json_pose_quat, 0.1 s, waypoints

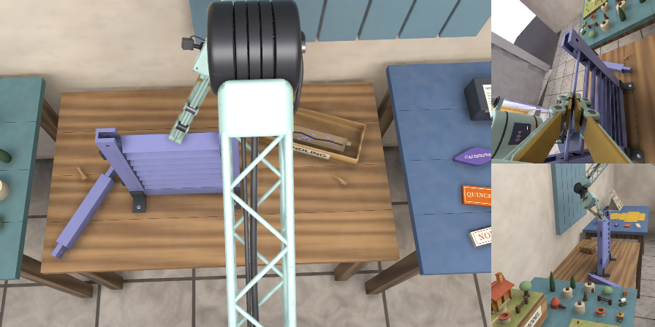R 741 38 371, -52 61 -60, 69 -12 -72, 5. Camera 215 -14 1428, 36 -8 -93, -22 -98 0
{"arm": {"position": [0.741, 0.038, 0.371], "rotation": [0.443, -0.747, -0.493, 0.055], "gripper": 0.005}}

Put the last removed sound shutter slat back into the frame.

{"arm": {"position": [0.741, 0.038, 0.365], "rotation": [0.437, -0.749, -0.496, 0.052], "gripper": 0.000}}
